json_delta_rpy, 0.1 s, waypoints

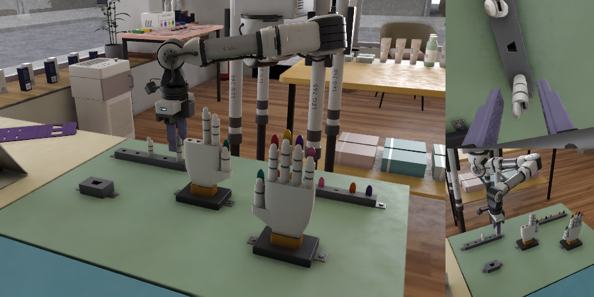R 663 -43 69, -1 1 -100, -100 -7 1, 38. Base. Camera 1477 521 459, -82 -44 -38, -47 88 -1

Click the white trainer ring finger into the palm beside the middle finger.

{"arm": {"position": {"x": 0.3, "y": 0.3, "z": 0.6}, "rotation": {"roll": -0.1, "pitch": -0.1, "yaw": 0.1}, "grip": 0.00}, "base": {"forward": 0.1, "left": -0.1, "turn_left": 0.0}}
